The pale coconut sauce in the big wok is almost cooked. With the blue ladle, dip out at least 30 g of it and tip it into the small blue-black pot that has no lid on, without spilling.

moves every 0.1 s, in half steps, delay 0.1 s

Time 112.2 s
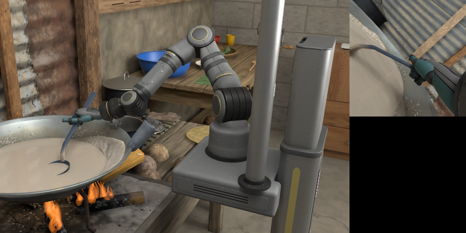C520 R418626558444583509417444500000t546584565i519540556m504540551e522558589

R490462505t506497501i501500496
R496458502t508497501i501500496m500502496
R499456501i501500496m500502496
R500458500t503498501i500501496
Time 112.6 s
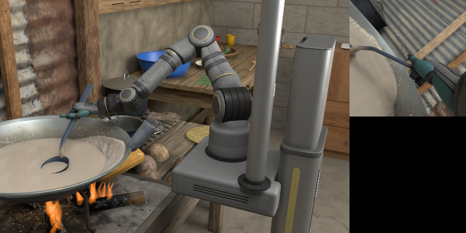C520 R417621558443581510418443497000t552582566i519539555m504539549e524555587

R501460501497498503500i500501496m500502496
R500466503495498506500i500501496m500502496
R500472506489496509500i500501496
R500480508485496514500i500501496
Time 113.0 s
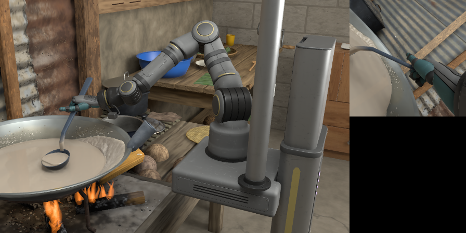C520 R417616558441580509419441497000t554580567i519538553m504539547e527553587

R500484508482494517500i500501496e523554550
R502488510481494521500
R502490510481494521500i501501495
R502492510481494521500
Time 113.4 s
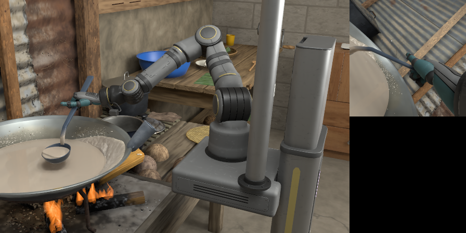C520 R417613559435576501424435500000t554580567i518537553m504539547e530561594

R500494508481494518500
R500494508484496515500
R500496506486498512500
R499496504i500501495
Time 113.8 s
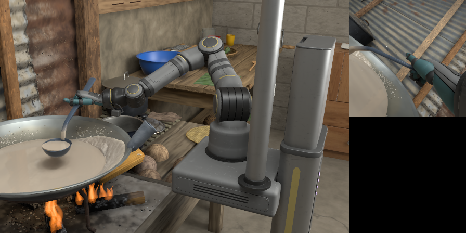C520 R416612560428569493431428503000t554580567i519537552m504539547e533570599

hold
hold
R500498500499498501500
hold
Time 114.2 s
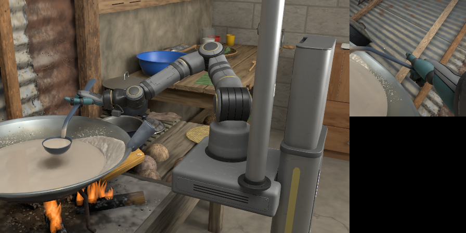C520 R416612560426567491432426505000t554580567i519536552m504539547e533572600

hold
hold
hold
hold
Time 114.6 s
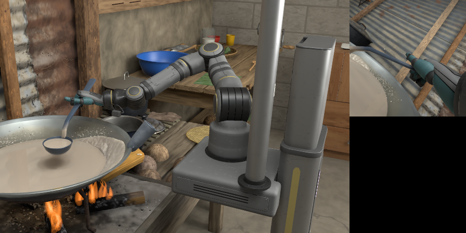C520 R416612560426567491433426504000t554580567i519536552m504539547e533572600

hold
hold
hold
hold
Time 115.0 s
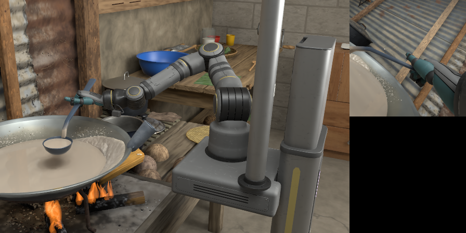C520 R416612560426567491433426504000t554580567i519536552m504539547e533572600

R501498501
R503498505497502500500
R508496512
R513492522496504502500
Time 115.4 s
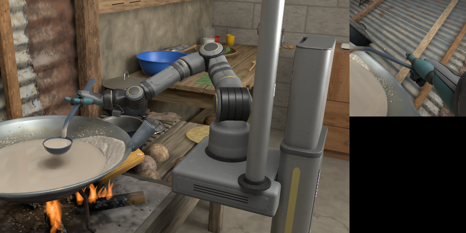C520 R417612561426567491433426505000t554580567i519536552m504539547e534572600

R519488539495506503500
R529484555492510506500
R538480574491514508500
R549478589491516508500e581520508
